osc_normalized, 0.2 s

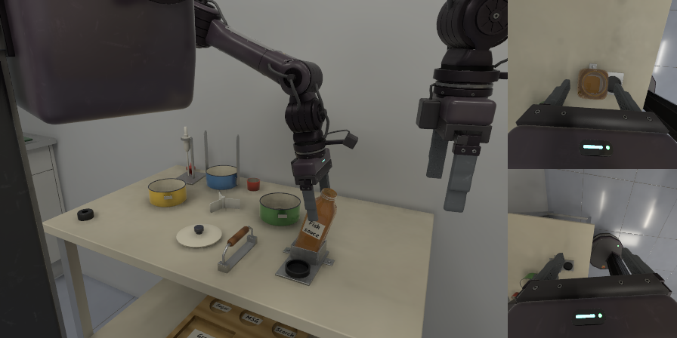R 375 -339 302, 0 0 -100, -85 -53 0, 110. L 472 -65 141, 11 -18 -98, -94 -33 -5, 84. Base. Camera -115 -494 478, 63 70 -33, 74 -67 0

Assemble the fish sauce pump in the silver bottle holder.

[-0.002, 0.004, 0.002, 0.000, 0.000, 0.000, -1.00, 0.014, -0.022, -0.085, 0.015, -0.004, 0.000, -0.52, 0.000, 0.000, 0.000]
